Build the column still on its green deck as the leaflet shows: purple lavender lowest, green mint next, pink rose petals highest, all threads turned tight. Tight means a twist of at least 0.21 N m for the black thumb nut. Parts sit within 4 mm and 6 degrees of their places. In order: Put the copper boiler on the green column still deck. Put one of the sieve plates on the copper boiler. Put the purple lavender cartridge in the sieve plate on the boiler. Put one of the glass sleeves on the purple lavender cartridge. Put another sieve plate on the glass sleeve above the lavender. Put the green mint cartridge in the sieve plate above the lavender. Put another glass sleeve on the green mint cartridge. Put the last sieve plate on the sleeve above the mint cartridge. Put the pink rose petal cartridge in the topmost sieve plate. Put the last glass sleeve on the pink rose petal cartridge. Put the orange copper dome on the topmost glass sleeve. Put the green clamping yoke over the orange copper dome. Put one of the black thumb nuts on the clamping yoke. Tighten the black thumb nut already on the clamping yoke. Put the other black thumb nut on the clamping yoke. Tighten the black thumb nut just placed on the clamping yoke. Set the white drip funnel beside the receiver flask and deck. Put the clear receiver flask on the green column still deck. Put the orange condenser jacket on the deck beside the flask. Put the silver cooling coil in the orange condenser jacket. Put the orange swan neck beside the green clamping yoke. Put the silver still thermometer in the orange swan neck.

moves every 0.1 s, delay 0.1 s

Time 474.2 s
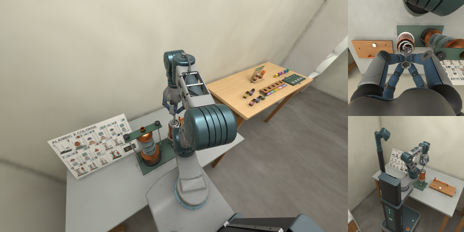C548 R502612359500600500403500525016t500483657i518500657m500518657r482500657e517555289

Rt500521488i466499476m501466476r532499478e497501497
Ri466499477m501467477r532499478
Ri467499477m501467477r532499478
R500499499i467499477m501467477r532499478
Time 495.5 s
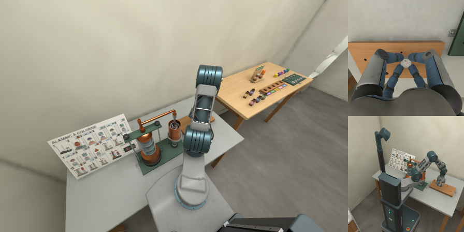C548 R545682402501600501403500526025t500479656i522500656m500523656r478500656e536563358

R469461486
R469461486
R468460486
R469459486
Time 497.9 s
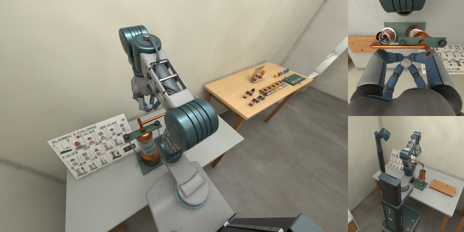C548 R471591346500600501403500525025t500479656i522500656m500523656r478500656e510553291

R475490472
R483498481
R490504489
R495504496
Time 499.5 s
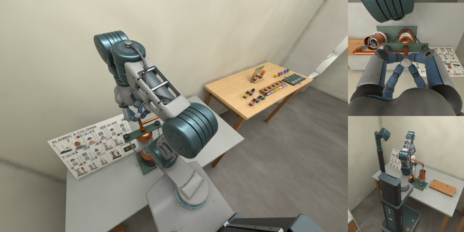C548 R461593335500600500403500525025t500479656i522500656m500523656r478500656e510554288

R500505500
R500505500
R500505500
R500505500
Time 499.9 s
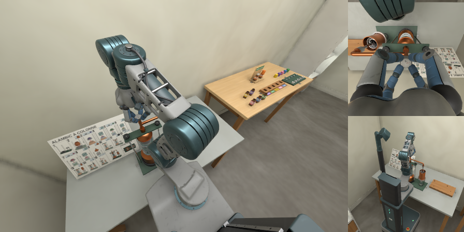C548 R461595335500600500403500525025t500479656i522500656m500523656r478500656e510554287

R500505500
R500504500
R500502500
R501501500
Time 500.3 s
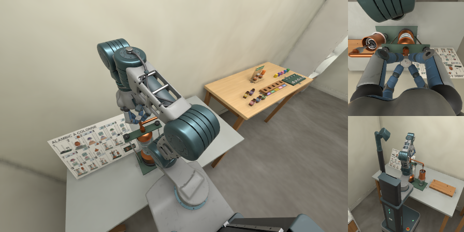C548 R461597334500600500403500525025t500479656i522500656m500523656r478500656e510554287

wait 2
Rt500515492i475501485m500473484r526501485
R500500501t500505498i491500496m500490496r509500496
Rt500499500i501500500m500501500r499500500
Rt500497500i503500500m500503500r497500500
Rt500495500i505500500m500505500r495500500
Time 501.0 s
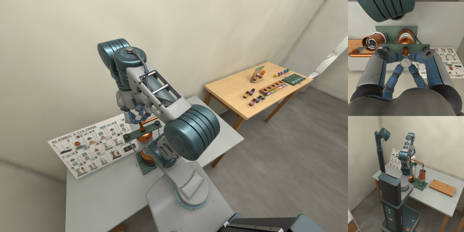C548 R461597335500600500403500525027t500477656i523500657m500524657r476500657e511554287

Rt500489500i511500500m500510500r490500500
Rt500491501
Rr494500501
R500498500t500494501i507500501m500507501r493500501
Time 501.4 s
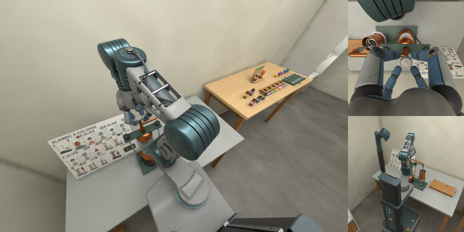C548 R461597335500600500403500525046t500468657i532500657m500532657r468500657e511554287

R500489500t500483501i517500501m500517501r483500501
R502479500t500472500i528500500m500528500r472500500
R508474504t500470500i530500500m500530500r470500500
R517474510
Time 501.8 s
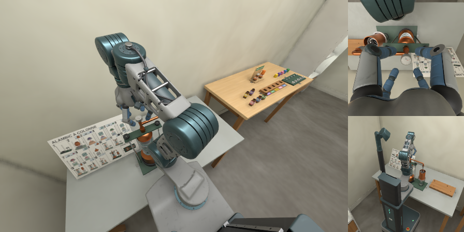C548 R462592335500600500403500525079t500450658i548500658m500548658r452500658e510554288

R528477517
R536482521
R541489524
R542497524r499500500
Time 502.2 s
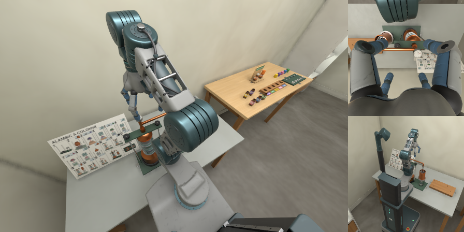C548 R472582341499600500403499525119t500431658i569500658m500569658r432500658e511553291

R539507522
R533515519
R522519513
R512518507
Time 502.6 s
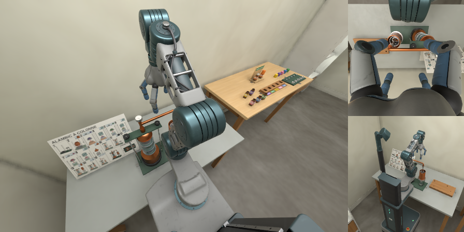C548 R488584350499600500403499525120t500430658i569500658m500569658r431500658e515553292

R504511503
R501504501
hold
hold
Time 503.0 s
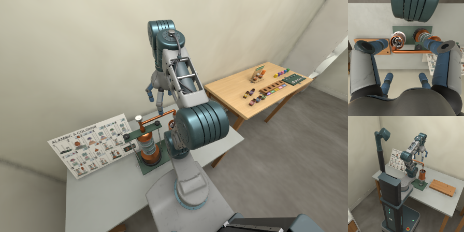C548 R491589352500600500403500525120t500430658i569500658m500569658r431500658e516554291

hold
hold
hold
hold
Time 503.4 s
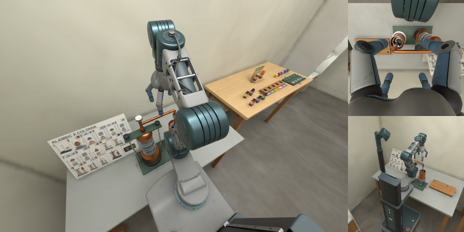C548 R491589352500600500403500525120t500430658i569500658m500569658r431500658e516554291

hold
hold
hold
hold
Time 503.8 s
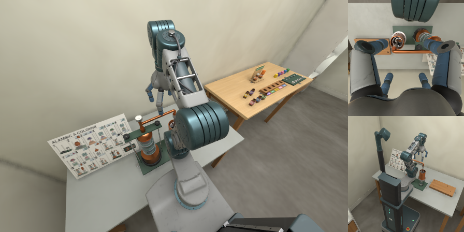C548 R491589352500600500403500525120t500430658i569500658m500569658r431500658e516554291

done
